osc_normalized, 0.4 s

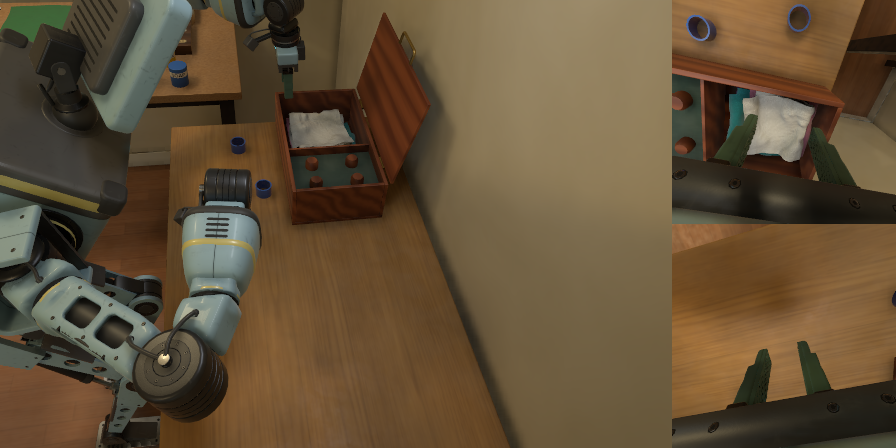R 391 -187 140, 0 0 -100, 1 100 0, 32. L 552 322 199, 4 2 -100, 2 100 2, 60. Base. Camera 407 -810 959, 18 64 -74, 98 -19 7

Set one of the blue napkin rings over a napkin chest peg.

[0.000, 0.000, 0.000, 0.000, 0.000, 0.000, 0.42, -0.455, 0.006, -0.205, -0.026, -0.082, 0.001, -0.08, 0.000, 0.000, 0.000]
